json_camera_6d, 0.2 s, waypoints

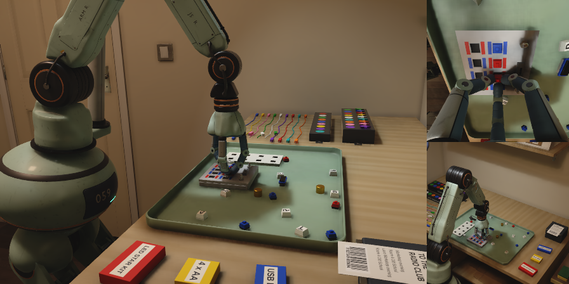R 36 67 907, 3 96 27, 67 18 -72, 7, tips 0 -14 147, 11 8 147, -6 4 143. Base. Camera 352, -4 -96 -27
{"arm": {"position": [0.036, 0.067, 0.907], "rotation": [0.744, -0.200, 0.637, 0.667, 0.177, -0.724], "gripper": 0.007, "thumb": [0.000, -0.014, 0.147], "index": [0.011, 0.008, 0.147], "middle": [-0.006, 0.004, 0.143]}, "base": [0.000, 0.000, 0.000]}

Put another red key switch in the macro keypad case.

{"arm": {"position": [0.036, 0.068, 0.907], "rotation": [0.744, -0.200, 0.637, 0.667, 0.176, -0.724], "gripper": 0.005, "thumb": [0.000, -0.013, 0.146], "index": [0.011, 0.007, 0.146], "middle": [-0.006, 0.004, 0.143]}, "base": [0.000, 0.000, 0.000]}
